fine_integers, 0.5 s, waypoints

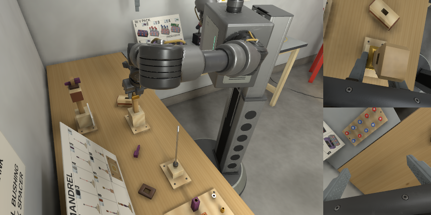R 472 -422 442, 0 0 -100, 0 100 0, 110. L 484 124 185, 19 -44 -88, -92 -39 0, 36. Base. Camera 398 896 724, -4 -78 -63, -100 5 0
47230,-42167,44177,-8,-31414,-6,11000,48392,12434,18546,23460,-15473,5906,3565,0,0,0

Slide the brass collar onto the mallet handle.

47174,-42208,44096,0,-31421,11,11000,48392,12434,18146,23465,-15497,6056,2568,14,0,0
